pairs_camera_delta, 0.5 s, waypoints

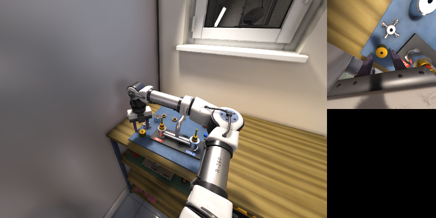R -117 104 659, 0 82 58, 94 -20 28, 51. Base. Camera 527, 0 -82 -58

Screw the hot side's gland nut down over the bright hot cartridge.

position x=+1 y=+24 z=+18 rotation rx=+0.1 ry=-0.1 rz=+0.1 | base forward=+0 left=+0 turn_left=+0.0
